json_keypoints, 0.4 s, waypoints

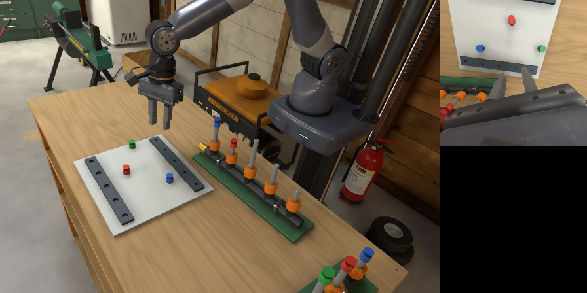R 592 -101 123, 8 5 -100, 40 -92 -1, 35. Base. Camera 920 519 577, -53 -59 -60, -79 61 10
{"arm": {"points": [582.3, -106.9, 242.3, 581.2, -76.3, 123.1, 602.9, -126.5, 122.6]}, "base": [0.0, 0.0, 0.000]}

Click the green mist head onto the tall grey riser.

{"arm": {"points": [647.3, -175.5, 176.3, 635.5, -149.8, 56.5, 657.3, -200.1, 56.1]}, "base": [-0.1, -0.2, 0.000]}
